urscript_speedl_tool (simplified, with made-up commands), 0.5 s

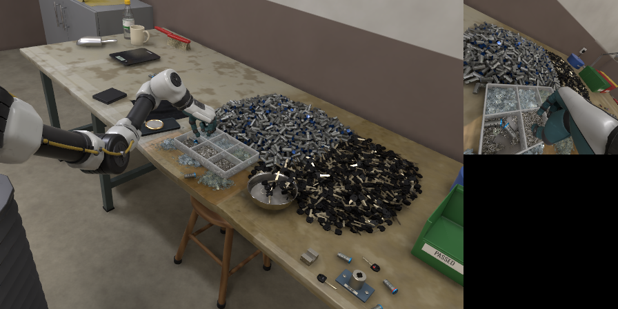R -29 628 1025, 7 99 9, 99 -8 15, 10, tips 15 28 124, 15 63 125, 7 44 73, -10 40 66, -21 39 60. Camera 715, 6 56 82, 99 -10 0

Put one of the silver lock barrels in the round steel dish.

speedl(in_tool([0.040, -0.037, 0.043, 0.07, 0.07, 0.07]), a=5)
rq_move(227)
set_thumb([-0.003, -0.009, 0.001])
set_index([-0.003, 0.013, 0.003])
set_middle([0.000, 0.000, 0.007])
set_ring([0.000, 0.000, 0.004])
set_little([-0.001, 0.000, 0.004])
